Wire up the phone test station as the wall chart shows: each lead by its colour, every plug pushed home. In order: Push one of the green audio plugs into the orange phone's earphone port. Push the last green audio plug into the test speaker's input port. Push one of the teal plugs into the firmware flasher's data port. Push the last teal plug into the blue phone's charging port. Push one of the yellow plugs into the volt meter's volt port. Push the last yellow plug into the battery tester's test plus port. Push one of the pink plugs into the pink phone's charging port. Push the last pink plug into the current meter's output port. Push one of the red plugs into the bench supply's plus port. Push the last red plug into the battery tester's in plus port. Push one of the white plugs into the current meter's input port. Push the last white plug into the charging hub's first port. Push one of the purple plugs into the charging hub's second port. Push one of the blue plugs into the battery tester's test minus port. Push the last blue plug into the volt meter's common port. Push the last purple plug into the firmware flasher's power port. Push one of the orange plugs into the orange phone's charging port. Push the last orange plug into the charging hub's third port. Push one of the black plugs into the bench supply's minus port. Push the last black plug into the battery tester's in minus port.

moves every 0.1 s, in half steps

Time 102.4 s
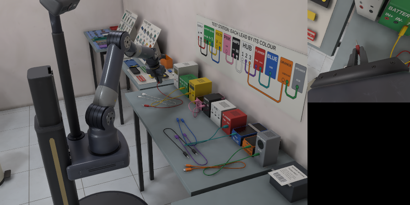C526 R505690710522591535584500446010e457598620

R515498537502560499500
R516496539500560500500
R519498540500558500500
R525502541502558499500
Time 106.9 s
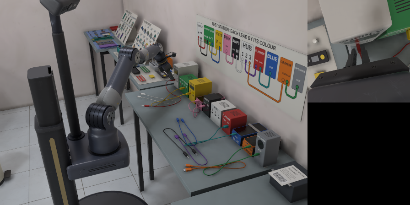C526 R525693730541590514533500406017e465625645

R471438459500484500500
R464452444500464500500
R462480437498446501500
R462496437499438503500
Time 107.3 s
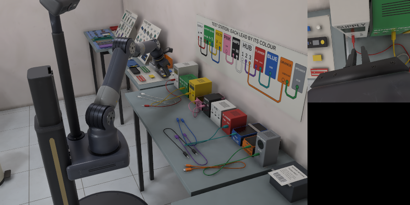C526 R518684719536590524556500417017e460607631

R466500439501436502500
R468500442500436500500
R469498444498434501500
R471498447498432501500
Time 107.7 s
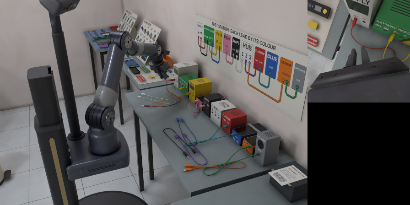C526 R511684707520590538588500453017e458597617

R472500449498432501500
R471500452498432501500
R470500450498430501503
R472500449498430501500
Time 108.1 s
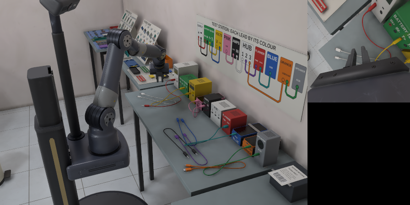C526 R504684697499590543600500503020e459593610

R473498451500430500500
R472500449500430500500
R471498447498430501500
R471498447498432501500
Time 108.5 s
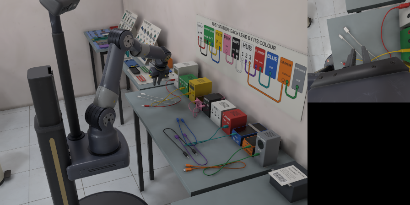C526 R498684686477590536585500553020e461593607

R471500447500434500500
R469500444500434500500
R468500442500434500500
R466502439498434501500
